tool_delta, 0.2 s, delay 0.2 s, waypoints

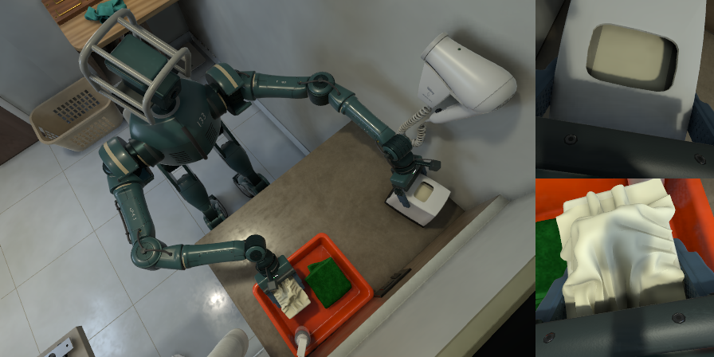R -36 968 -8, 42 69 -59, -81 0 -59, 80. L 387 935 308, 46 81 -37, -63 0 -78, 105. Base. Camera 1047, -10 92 37, 99 11 0

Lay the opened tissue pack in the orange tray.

R489500510500500500497 L495499519500501500485 B499500500
